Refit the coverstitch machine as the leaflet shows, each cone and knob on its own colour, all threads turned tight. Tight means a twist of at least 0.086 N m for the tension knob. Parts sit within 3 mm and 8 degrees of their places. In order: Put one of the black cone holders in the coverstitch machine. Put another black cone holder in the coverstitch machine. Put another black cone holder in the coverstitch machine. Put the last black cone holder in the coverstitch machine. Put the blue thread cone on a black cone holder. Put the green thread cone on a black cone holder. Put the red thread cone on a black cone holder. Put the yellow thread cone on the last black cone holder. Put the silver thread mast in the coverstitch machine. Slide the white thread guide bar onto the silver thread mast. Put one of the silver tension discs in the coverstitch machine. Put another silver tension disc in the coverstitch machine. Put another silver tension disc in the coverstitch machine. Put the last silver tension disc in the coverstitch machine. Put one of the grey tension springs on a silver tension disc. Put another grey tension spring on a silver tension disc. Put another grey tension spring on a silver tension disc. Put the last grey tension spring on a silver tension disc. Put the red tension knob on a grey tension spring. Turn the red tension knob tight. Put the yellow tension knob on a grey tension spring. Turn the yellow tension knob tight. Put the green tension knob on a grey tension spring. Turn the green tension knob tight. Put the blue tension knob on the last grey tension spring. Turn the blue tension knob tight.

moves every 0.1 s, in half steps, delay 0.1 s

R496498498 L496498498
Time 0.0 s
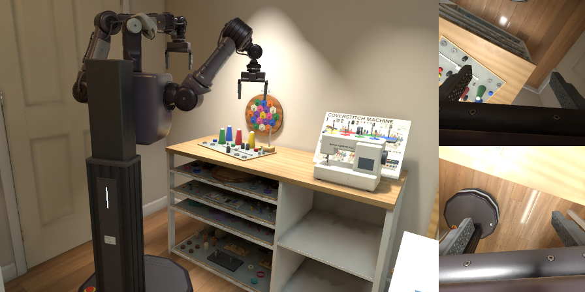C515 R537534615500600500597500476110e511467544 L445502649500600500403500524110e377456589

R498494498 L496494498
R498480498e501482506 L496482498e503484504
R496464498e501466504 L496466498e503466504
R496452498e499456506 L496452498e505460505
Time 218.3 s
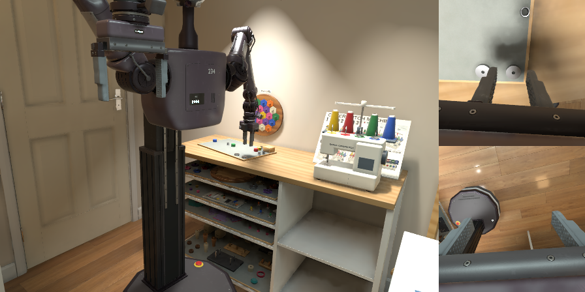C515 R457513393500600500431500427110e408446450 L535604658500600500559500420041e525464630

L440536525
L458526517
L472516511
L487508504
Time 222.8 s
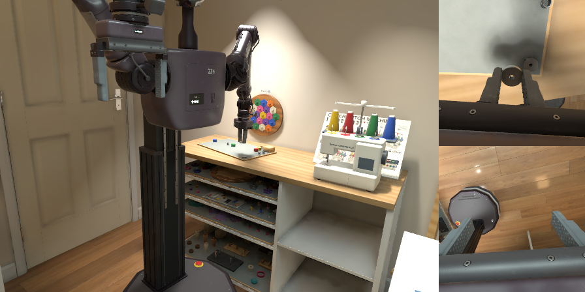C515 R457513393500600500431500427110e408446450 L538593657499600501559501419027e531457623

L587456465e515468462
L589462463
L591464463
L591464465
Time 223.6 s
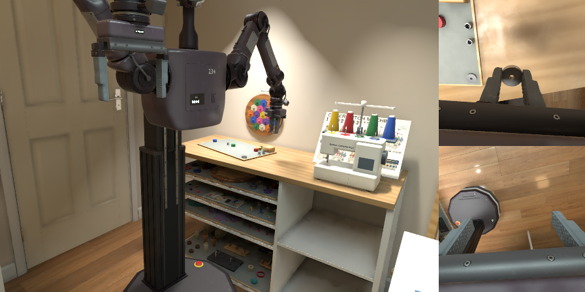C515 R457513393500600500431500427110e408446450 L577578641499600500559501419027e537448610

L572462440
L569462434
L569462432e505496491
L569462432e501508510
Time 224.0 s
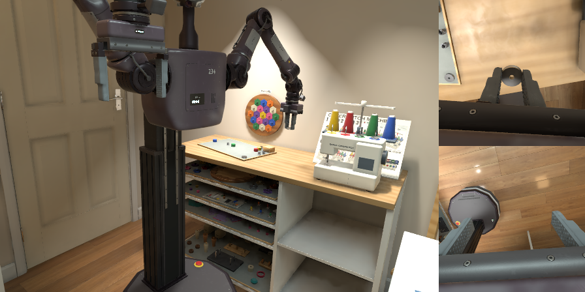C515 R457513393500600500431500427110e408446451 L593570626499600501559501419027e538447606

L569462430e503518525
L567460432e513524528
L569460432e525530523
L569462430e538532515
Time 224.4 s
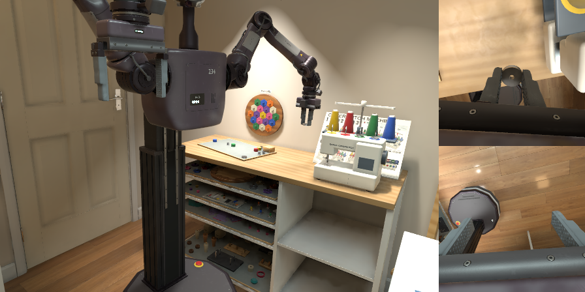C515 R457513393500600500431500427110e408446451 L609561611500600500559500419027e541452611

L567462430e548522490
L567460432e551508464
L567460432e551504450
L567460432498500498500e552502442
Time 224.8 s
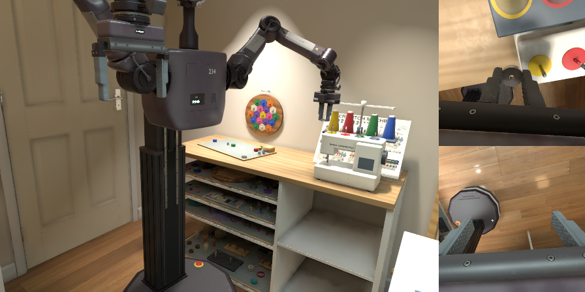C515 R457513393500600500431500427110e408446451 L627551593499600500559501419027e552455605

L565462434
L556470442
L544486455
L528512469
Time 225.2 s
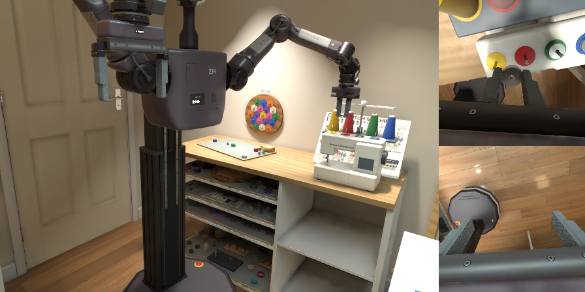C515 R457513393500600500431500427110e407446451 L639547581500600500559500419027e561456593

L516534484
L507538495
L500528500
L496514501500500500500
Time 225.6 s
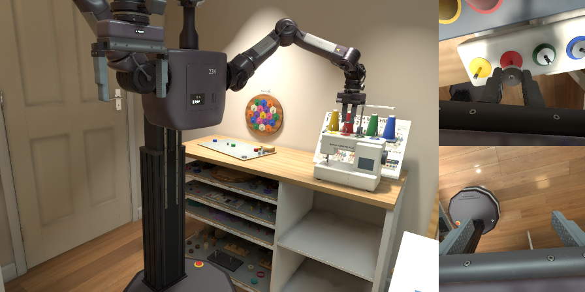C515 R457513393500600500431500427110e407446451 L641554580500600500559500419027e565460592

hold
hold
hold
hold
hold
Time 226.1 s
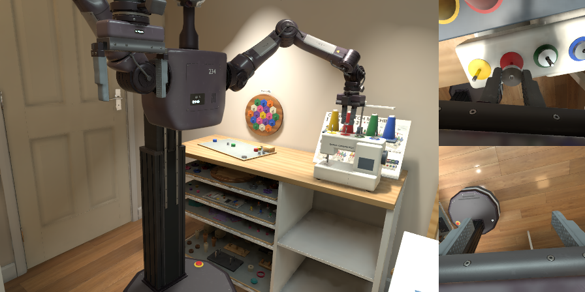C515 R457513393500600500431500427110e407446451 L640555580500600500559500419027e565460592

L496496500
hold
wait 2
L496500501
L494502499
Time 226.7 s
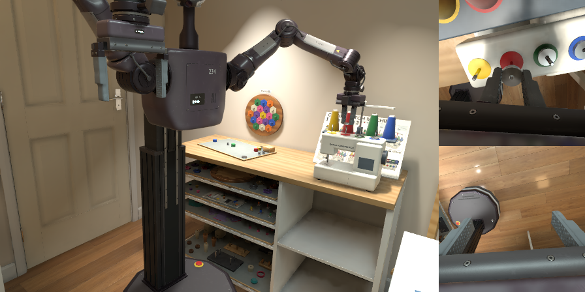C515 R457513393500600500431500427110e407446451 L640555580500600500559500419027e565460592

L496504500
L498506500
L498510502
L496510501
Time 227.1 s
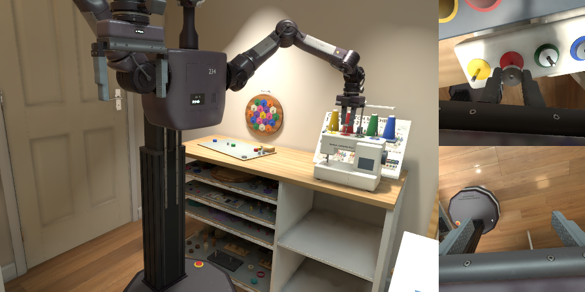C515 R457513393500600500431500427110e407446451 L640557580500600500559500419027e566461593

L496506501500500498500
hold
hold
hold
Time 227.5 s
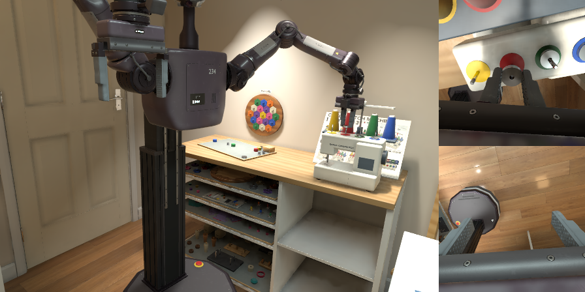C515 R457513393500600500431500427110e407446451 L640558580500600500559500419027e566461593

L498506500
L498516500
L498522500
L496524501
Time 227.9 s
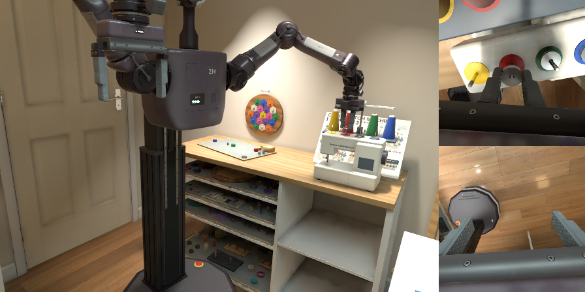C515 R457513393500600500431500427110e407446451 L640559580501600500559500419027e566462593

L496532501
L498524500
L498512500
L496506501
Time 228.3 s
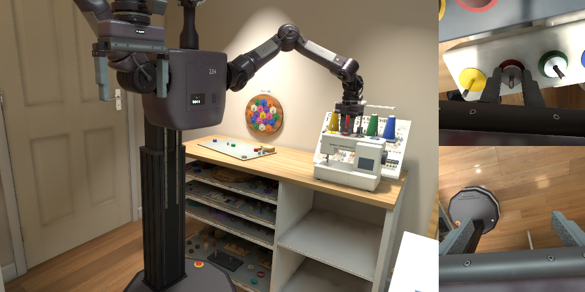C515 R457513393500600500431500427110e407446451 L640565580500600500559500419027e568464594

hold
hold
hold
L498498500500500500514
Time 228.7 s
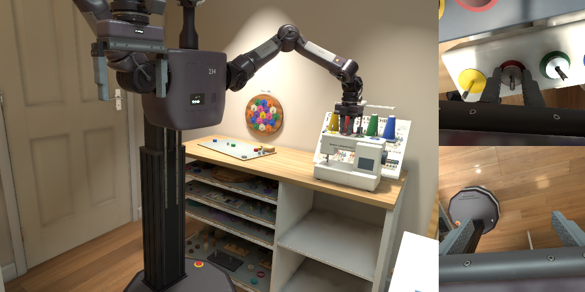C515 R457513393500600500431500427110e407446451 L640566580500600500559500419027e568465594

hold
hold
hold
hold
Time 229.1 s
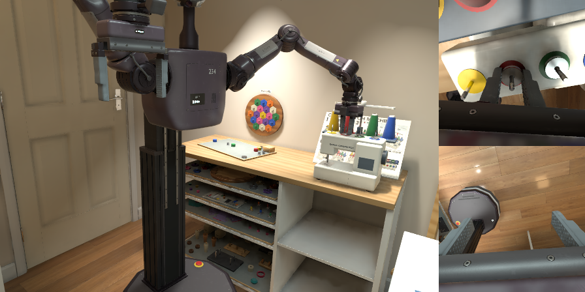C515 R457513393500600500431500427110e407446451 L640566580500600500559500419041e568465594

hold
L496494501
L496476501
L496456500
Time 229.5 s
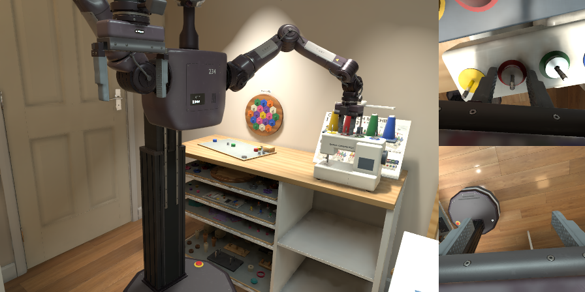C515 R457513393500600500431500427110e407446451 L640563580500600500559500419041e567464594

L494434501
L487422508
L467438522
L447464536e459478537
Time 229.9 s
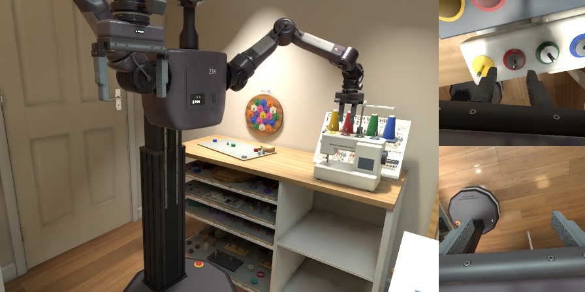C515 R457513393500600500431500427110e407446451 L637550582501600500559500419041e561457595

L427484549e450490562
L414498560
L410512561
L412524560e439512567
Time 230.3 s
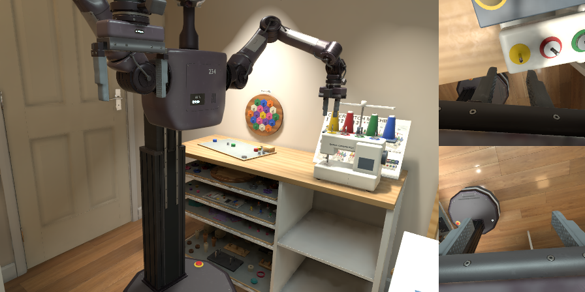C515 R457513393500600500431500427110e407446451 L619549594501600500559499419041e546455610

L419544552e450522560
L428564547
L432572544
L434572544
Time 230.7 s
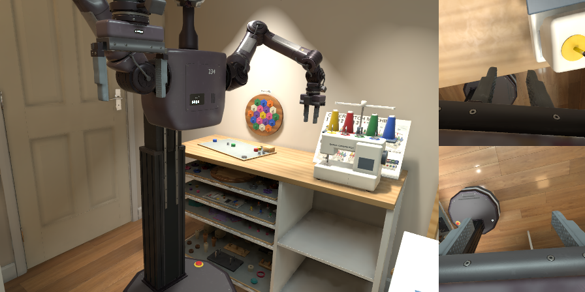C515 R457513393500600500431500427110e408446451 L603562605500600500559500419041e536459622

L434572544
L434572544
L432570546
L430568546
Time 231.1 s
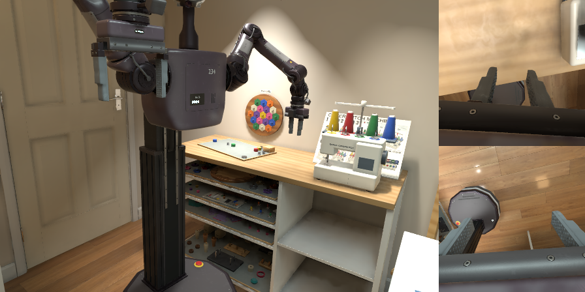C515 R457513393500600500431500427110e408446451 L588579615500600500559500419041e530461626

L428564547
L425558551
L418538556e480488496
L412518560
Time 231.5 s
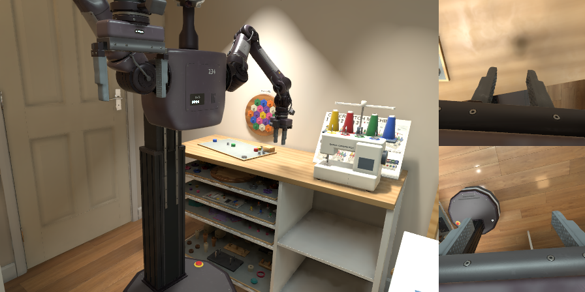C515 R457513393500600500431500427110e408446451 L571591626500600500559500419041e525461627

L408506561
L408502561e474474483
L410502561e503470472
L412508560500500502500e530478473
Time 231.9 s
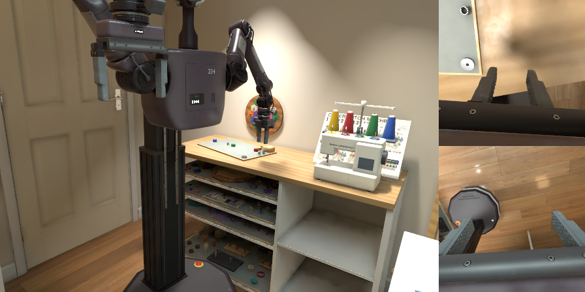C515 R456513393500600500431500427110e408446450 L551593639501600500559499419041e521455623

L421528555e552504490
L432548548e565532510
L451562534e570554521
L473568521e553562529
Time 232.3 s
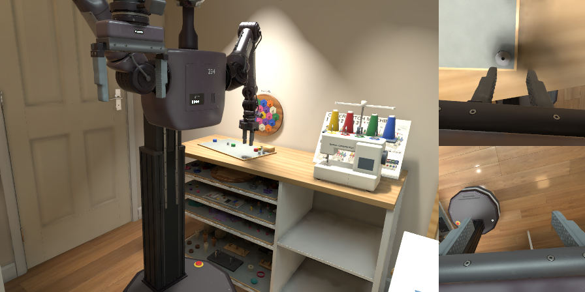C515 R457513393500600500431500427110e408446450 L535604650499600499559500419041e534461624

L487554508e529550524
L496534501e512530516
L496516500
hold
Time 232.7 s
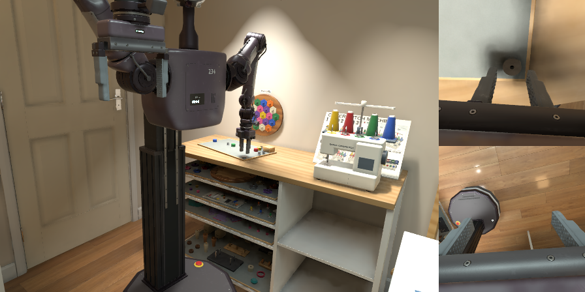C515 R457513393500600500431500427110e408446450 L535611651500600499559500419041e538469628

hold
L500498500
L500500502
L500512502
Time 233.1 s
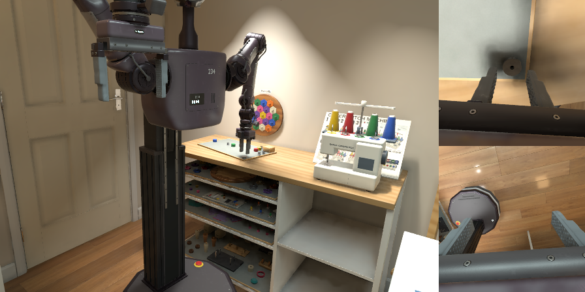C515 R457513393500600500431500427110e408446450 L535611651500600500559500419041e538469628

L500522500
L500524500
L500522500
L500518500
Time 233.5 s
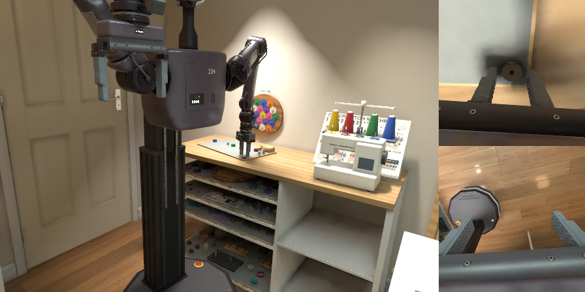C515 R457513393500600500431500427110e408446450 L535616650500600500559500419041e540474630

L498512502
hold
L498500500
hold
hold
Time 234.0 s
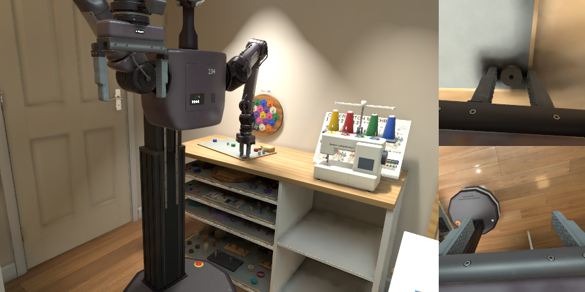C515 R457513393500600500431500427110e408446450 L535618651500600500559500419041e540475631

hold
hold
L498500502
hold
hold
L500500500500500500496
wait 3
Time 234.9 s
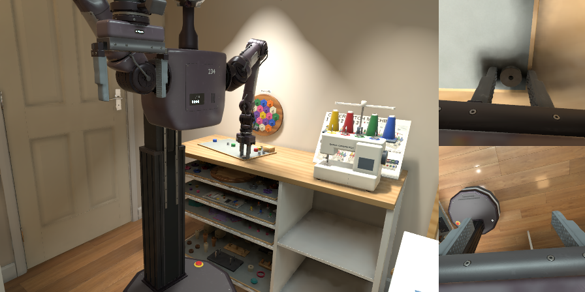C515 R457513393500600500431500427110e408446450 L535618651499600500559500419037e541475631

L498500502500500498496
hold
L498500500500500500496
hold
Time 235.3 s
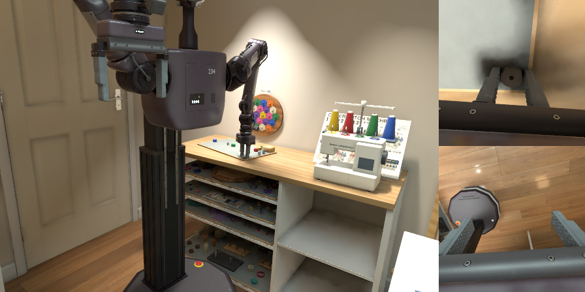C515 R457513393500600500431500427110e408446450 L535618651500600500559500419029e540475631

L498500500500500500496
hold
L498500500500500500496
hold
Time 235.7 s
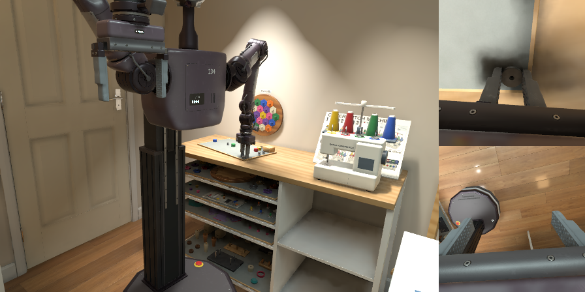C515 R457513393500600500431500427110e408446450 L535618651500600500559500419027e541475631

L498496500500500500496
L498478500
L500456500
L508430497
L521412491
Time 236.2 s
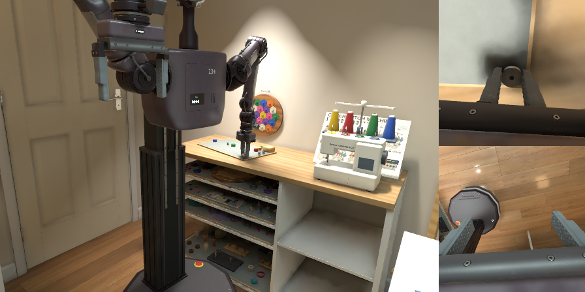C515 R457513393500600500431500427110e408446450 L536611650500600500559500419027e538467627

L542412483
L564424476e497440445
L578440470e515456445
L589454467
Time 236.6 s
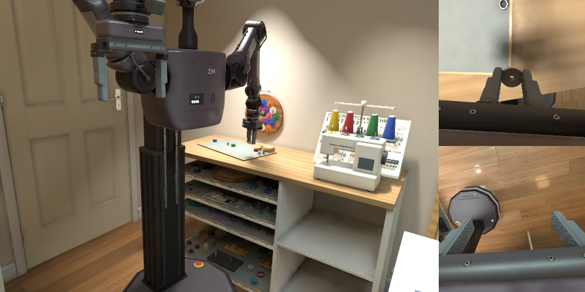C515 R457513393500600500431500427110e408446450 L550592645500600500559501419027e537453615

L591460465
L589460465
L585460462
L583460464e498490488
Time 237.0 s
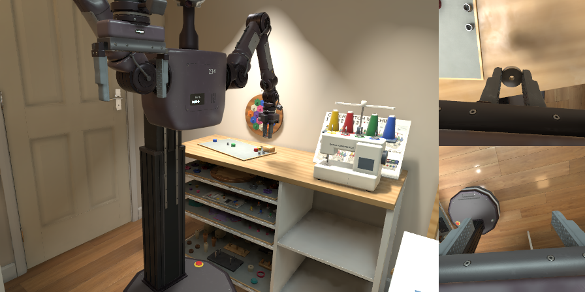C515 R457513393500600500431500427110e408446451 L568584638499600500559501419027e538448608

L569466466
L550472468
L536476470
L532478470
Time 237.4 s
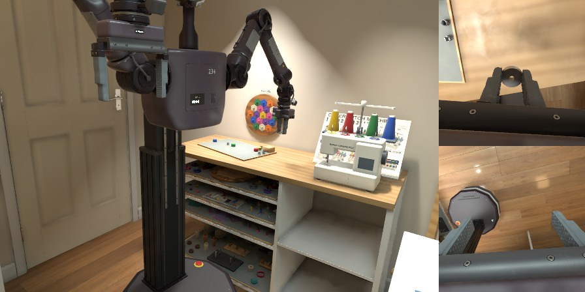C515 R457513393500600500431500427110e408446451 L583576629500600500559501419027e538447606

L543472461e496498501
L557464447e492504513
L566458440e495514522
L570456436e504522529
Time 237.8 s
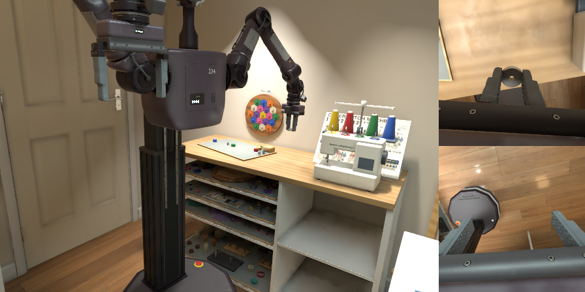C515 R457513393500600500431500427110e408446451 L593570620500600500559500419027e537447608

L573454435e519530529
L570454436e531534524
L570456436e543534513
L570456436e552522488
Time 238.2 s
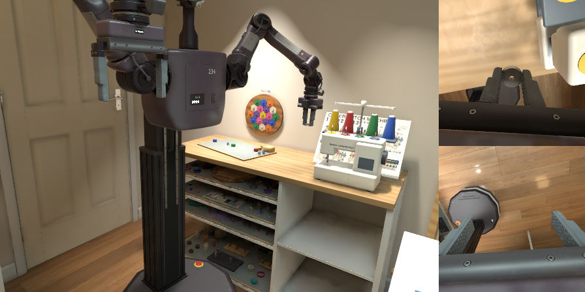C515 R457513393500600500431500427110e408446451 L612559603500600500559500419027e543454613

L564458439
L559462445
L548478456
L534496468498500500500
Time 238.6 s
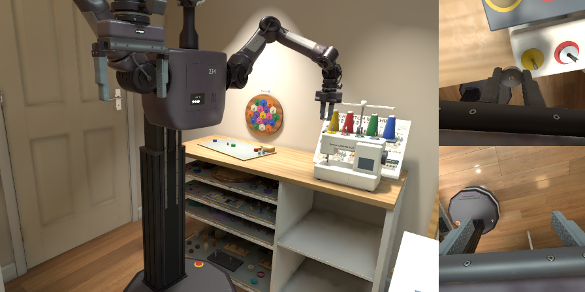C515 R457513393500600500431500427110e407446451 L624552592499600500559501419027e553455605

L518512482
L507520495
L500514500
hold
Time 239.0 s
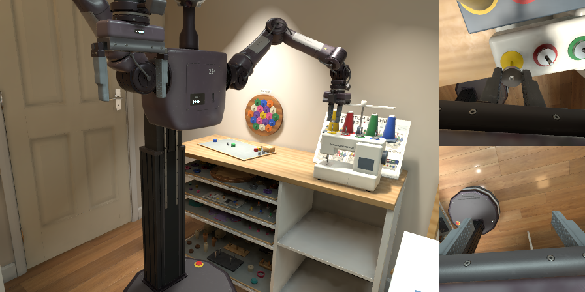C515 R457513393500600500431500427110e407446451 L628555589499600500559500419027e557458604

hold
hold
hold
L496496500
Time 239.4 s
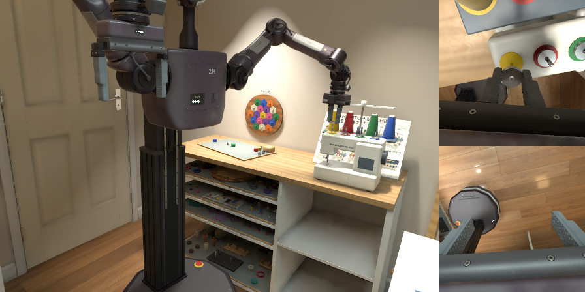C515 R457513393500600500431500427110e407446451 L628555589499600500559500419027e557458604

hold
hold
hold
L498500502500500498500
L498504502
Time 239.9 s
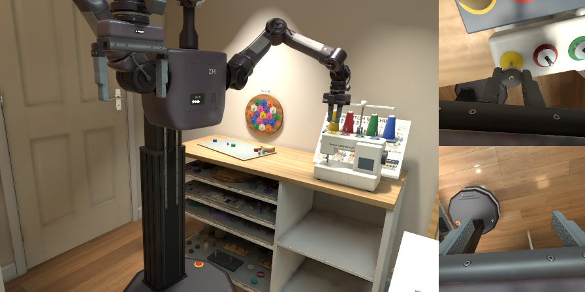C515 R457513393500600500431500427110e407446451 L628555589500600500559500419027e556458604

L496506501
L496508501
L498510502
L498510500502500500500
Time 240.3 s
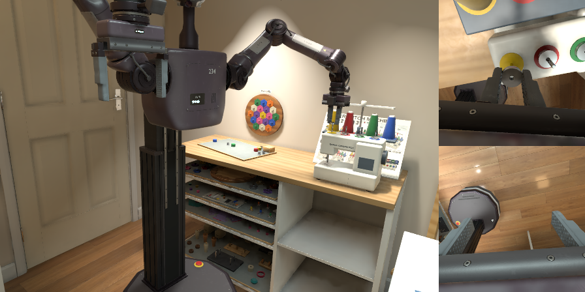C515 R457513393500600500431500427110e407446451 L628557589500600500559500419027e557458605

hold
L496500500
L496498501
hold
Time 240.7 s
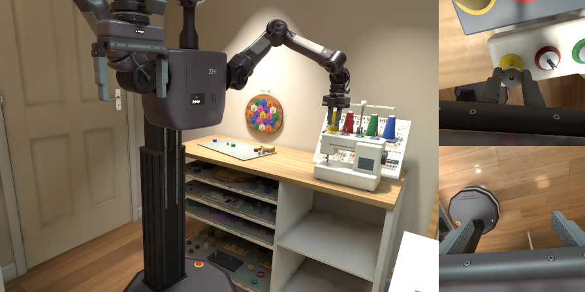C515 R457513393500600500431500427110e407446451 L628558589500600501559501419027e557459604

hold
hold
L498508500
L498516500
L498522502
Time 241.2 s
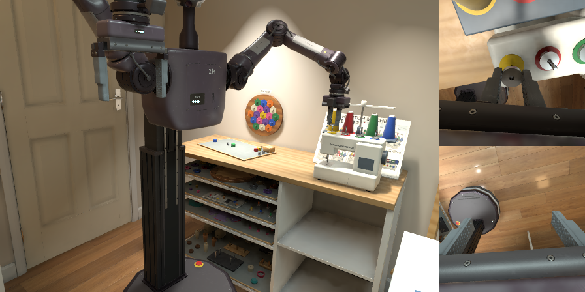C515 R457513393500600500431500427110e407446451 L628559589500600501559501419027e558460605

L498524502
L498520502
L498516500
L496510500
